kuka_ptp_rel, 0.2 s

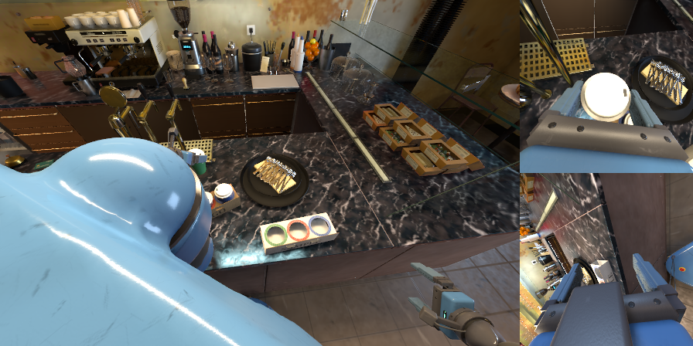R joints 20 -3 132 38 -100 47, 470 -211 1098, 54 45 -71, -54 -45 -71, 94. L joints 73 14 123 35 -98 149, 339 636 1163, 68 31 -66, 41 -91 0, 81. Torso joints 785. Base. Head 41 49. Camera 89 52 1709, 50 44 -75, 66 -75 0

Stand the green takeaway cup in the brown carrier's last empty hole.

L: PTP_REL {A1 6.60, A2 -3.53, A3 3.16, A4 4.12, A5 -2.47, A6 -3.90}
L: GRIP(78.6)
